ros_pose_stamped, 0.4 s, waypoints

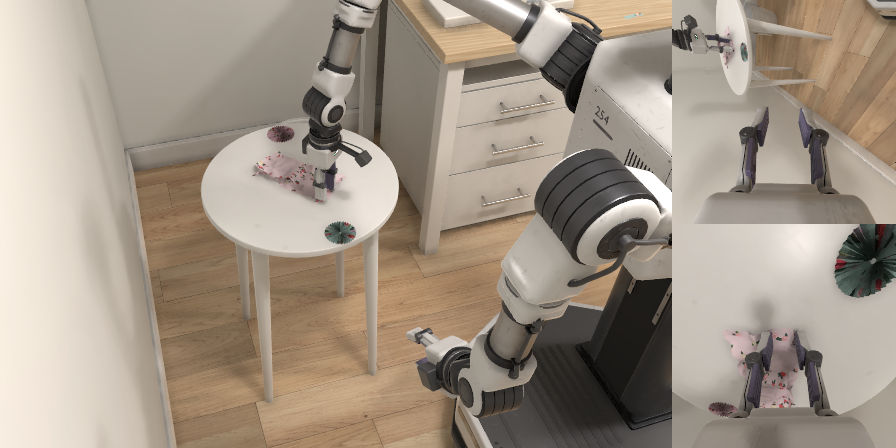R 490 -431 646, 0 -1 -100, 70 72 -1, 29. L 484 91 736, 7 -78 -63, -14 61 -78, 40. Camera 812 688 1662, -21 -69 -70, -96 29 0
right_pose: {position: {x: 0.4899, y: -0.4307, z: 0.6459}, orientation: {x: -0.376, y: -0.926, z: 0.003, w: 0.001}}
right_gripper: {position: 0.0294}
left_pose: {position: {x: 0.4837, y: 0.0907, z: 0.7364}, orientation: {x: -0.081, y: 0.898, z: -0.433, w: 0.001}}
left_gripper: {position: 0.0398}

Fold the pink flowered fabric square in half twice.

right_pose: {position: {x: 0.4873, y: -0.4328, z: 0.6324}, orientation: {x: -0.377, y: -0.926, z: 0.001, w: 0.002}}
right_gripper: {position: 0.0185}
left_pose: {position: {x: 0.4833, y: 0.0912, z: 0.7365}, orientation: {x: -0.081, y: 0.898, z: -0.433, w: 0.001}}
